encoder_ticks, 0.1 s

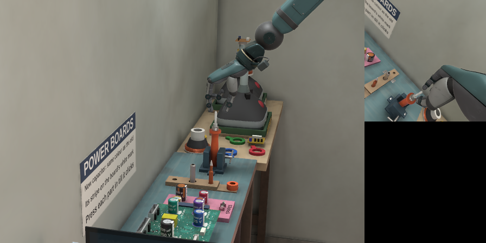R joints 17 15 122 2 0, 557 -137 182, 5 -1 -100, 95 -29 5, 11, tips 15 31 125, 14 70 127, 7 44 75. Torso joints 532. Camera 935 1419 657, -17 -94 -31, -99 17 2
2242,2224,3441,2073,2049,11,15,31,125,14,70,127,7,44,75,532

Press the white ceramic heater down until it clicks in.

2241,2221,3440,2076,2050,9,15,29,125,15,64,125,7,43,74,532
